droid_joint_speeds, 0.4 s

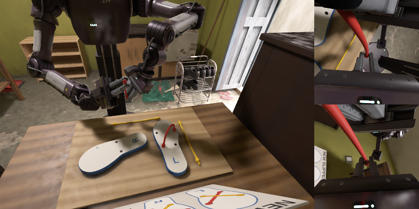R joints 22 21 -51 84 14 42 -85, 565 45 245, 45 67 59, -75 -8 66, 13. L joints 85 38 -90 90 -70 22 81, 483 62 133, -18 -48 -86, -86 -34 37, 13. Torso joints 727. Camera 1031 9 511, -75 25 -61, 29 96 3

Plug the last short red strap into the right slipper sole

[0.00, 0.12, 0.11, 0.10, -0.31, -0.35, 0.52, 1.00, -0.03, -0.07, -0.02, -0.05, 0.10, -0.06, -0.12, 1.00, 0.000]
